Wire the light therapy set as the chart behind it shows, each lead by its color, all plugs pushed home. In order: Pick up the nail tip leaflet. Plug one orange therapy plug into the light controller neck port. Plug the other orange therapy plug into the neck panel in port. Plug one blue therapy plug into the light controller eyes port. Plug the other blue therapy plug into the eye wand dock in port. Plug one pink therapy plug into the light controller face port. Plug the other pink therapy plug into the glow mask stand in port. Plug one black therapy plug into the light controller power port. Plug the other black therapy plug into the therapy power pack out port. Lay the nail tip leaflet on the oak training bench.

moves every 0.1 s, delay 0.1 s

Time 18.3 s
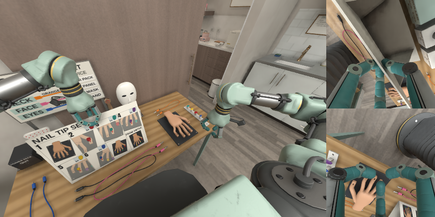C543 R566617331500600500416500445021t500481633i516510633m484509633e629557300 L428591325504600495445506583000t500510646i505496646m495496646e386544271 E477542

L517486471502500501500
L515482471502500501500
L510480470
L503480468
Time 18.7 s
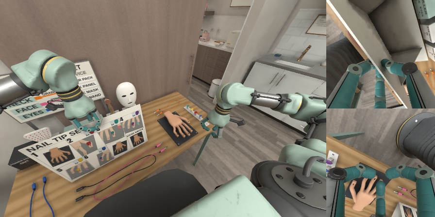C543 R566617331500600499416500445021t500481633i516510633m484509633e629557300 L434588316502600497445504583000t500509645i505496646m495496646e384544269 E477542

L493483465
L483487463
L473491460500499500500
L466494459
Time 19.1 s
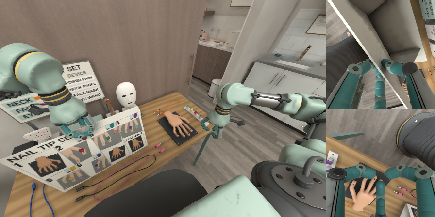C543 R566617331500600499416500445021t500481633i516510633m484509633e629557300 L433582305502600498445503583000t500509645i505496646m495496646e379542263 E477542

L462495459501498501500
L460496460501498501500
L458497462501497501500
L456497463501497501500
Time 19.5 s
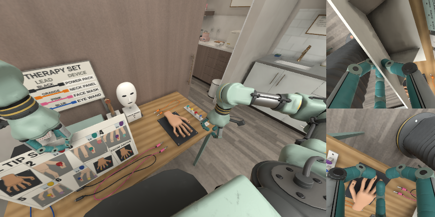C543 R566617332500600500417500445021t500481633i516510633m484509633e629557300 L421581292501600499443502582000t500509645i505496646m495496646e370541247 E477542

L455498465501496501500
L454498465501496501500
L454498466501495501500
L454498466501495502500
